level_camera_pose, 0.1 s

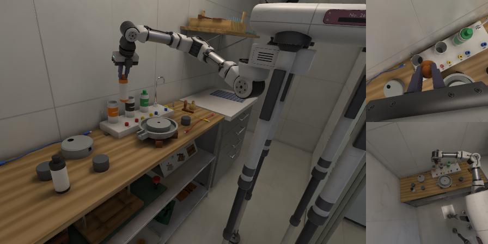R -278 225 959, -25 92 32, 78 -1 62, 20. Base. Camera 1325, 4 43 90, 100 -10 0
R430556490475592532578499562020 B500500500

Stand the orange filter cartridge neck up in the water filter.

R422555485474591531577500564001
